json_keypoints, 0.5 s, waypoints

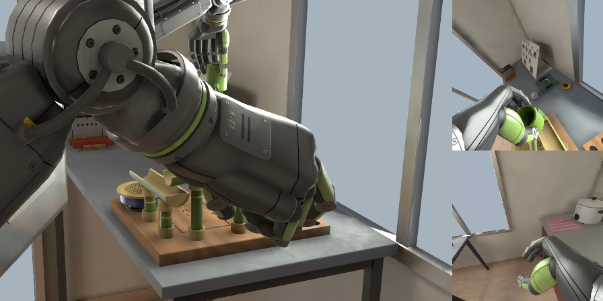R 383 -255 397, -4 64 -77, 100 6 0, 34, tips 15 22 125, 24 71 126, 6 71 126, -10 40 66, -21 39 59. L 253 782 347, 12 6 -99, 43 -90 0, 42, tips 15 -17 125, 21 -74 126, 4 -75 125, -13 -68 122, -27 -71 109. Base. Camera 395 -756 582, -7 96 -27, 100 8 2
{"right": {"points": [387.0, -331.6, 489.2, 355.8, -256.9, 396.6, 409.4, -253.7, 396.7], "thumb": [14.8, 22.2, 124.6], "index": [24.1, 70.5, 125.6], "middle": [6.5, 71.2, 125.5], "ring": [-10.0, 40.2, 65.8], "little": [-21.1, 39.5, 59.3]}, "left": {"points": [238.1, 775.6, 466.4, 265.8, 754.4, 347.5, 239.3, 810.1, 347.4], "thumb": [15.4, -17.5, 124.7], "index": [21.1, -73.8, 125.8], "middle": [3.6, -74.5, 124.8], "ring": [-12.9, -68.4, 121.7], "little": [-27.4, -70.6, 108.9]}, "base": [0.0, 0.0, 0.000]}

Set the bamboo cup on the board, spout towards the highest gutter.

{"right": {"points": [387.4, -331.7, 489.1, 356.0, -257.3, 396.4, 409.6, -253.9, 396.5], "thumb": [14.7, 22.0, 124.5], "index": [24.1, 70.6, 125.6], "middle": [5.9, 71.3, 125.4], "ring": [-10.2, 39.8, 66.3], "little": [-21.5, 39.5, 59.2]}, "left": {"points": [224.3, 811.7, 448.5, 249.9, 802.7, 329.3, 216.7, 835.9, 328.9], "thumb": [14.4, -27.2, 123.0], "index": [20.9, -69.5, 125.2], "middle": [3.8, -70.4, 123.8], "ring": [-13.0, -68.3, 121.7]}}
